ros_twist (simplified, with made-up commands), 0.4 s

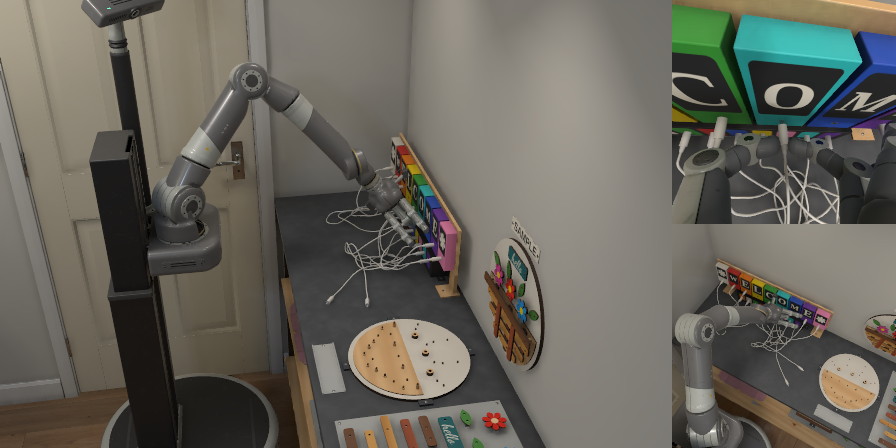R 762 67 973, 67 -9 -74, -3 -100 9, 8, tips 0 -17 158, 30 125 157, 0 15 161, -30 125 157. Base. Camera 215 -1890 2144, 13 85 -50, 99 -16 -1

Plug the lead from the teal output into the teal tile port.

twist: {linear: {x: 0.000, y: 0.000, z: 0.000}, angular: {x: 0.00, y: 0.00, z: 0.00}}
gripper: {position: 0.000}
thumb: {thumb_x: 0.000, thumb_y: 0.042, thumb_z: -0.032}
index: {index_x: 0.000, index_y: -0.018, index_z: 0.016}
middle: {middle_x: 0.000, middle_y: -0.065, middle_z: -0.052}
ring: {ring_x: 0.000, ring_y: -0.017, ring_z: 0.015}
cmd_vel: {linear: {x: 0.000, y: 0.000}, angular: {z: 0.000}}
